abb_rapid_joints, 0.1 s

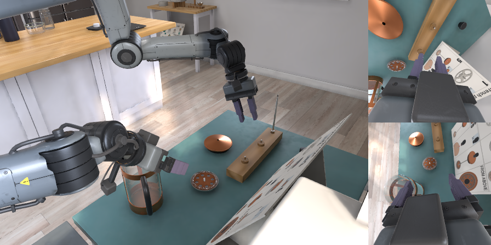R joints 0 29 -51 113 -34 -36 21, 276 55 214, 19 68 -71, 97 -26 0, 94. L joints -6 11 28 95 -69 -61 135, 412 388 168, 34 -11 -94, 94 4 33, 32. Torso joints 672. Base. Camera 528 -390 636, -34 77 -53, 93 37 -6
T_ROB_R: MoveAbsJ [0.4,28.9,-51.1,112.6,-33.8,-36.2,20.8], vmax, fine, tool0;
T_ROB_R: g_MoveTo 94.0;
T_ROB_L: MoveAbsJ [-6.1,11.2,28.2,94.9,-68.6,-61.1,135.3], vmax, fine, tool0;
T_ROB_L: g_MoveTo 32.2;
Set_torso [672.4];
Set_base [0.0,0.0,0.0];

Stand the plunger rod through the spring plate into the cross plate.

T_ROB_R: MoveAbsJ [0.4,28.9,-51.0,112.7,-34.1,-36.2,21.0], vmax, fine, tool0;
T_ROB_L: MoveAbsJ [4.8,7.2,37.8,87.8,-77.9,-74.0,152.0], vmax, fine, tool0;
Set_base [-0.1,-0.3,0.0];
